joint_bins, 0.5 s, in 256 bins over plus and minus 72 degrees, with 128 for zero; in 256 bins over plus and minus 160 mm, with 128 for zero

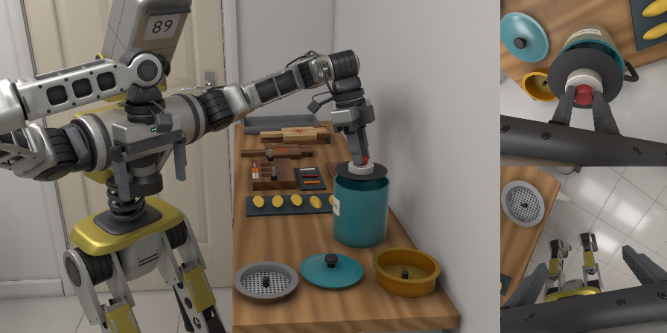R joints 128 44 -92 119 -54 98 -103, 310 -142 253, 0 0 -100, 0 -100 0, 110. L joints 126 66 -106 108 -83 92 -129, 439 324 205, 25 5 -97, -18 98 0, 26. Torso joints 375. Base. Camera 1043 -591 603, -68 64 -36, 69 72 -3

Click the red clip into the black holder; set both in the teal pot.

128 128 128 128 128 128 128 255 126 132 122 132 123 121 128 0 129 128 128 128
